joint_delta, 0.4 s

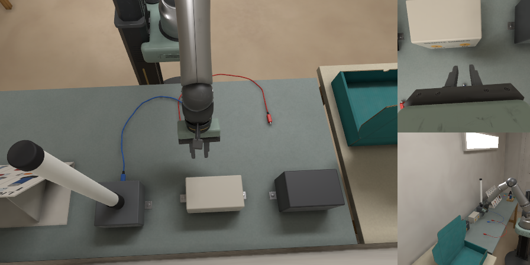R joints 78 24 -8 118 5 18 0, 83 -516 89, 0 -34 -94, -100 -2 0, 27. Torso joints 495. Base. Camera 71 -764 857, 2 38 -93, 100 -5 0

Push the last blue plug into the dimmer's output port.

R568457574620516430406500
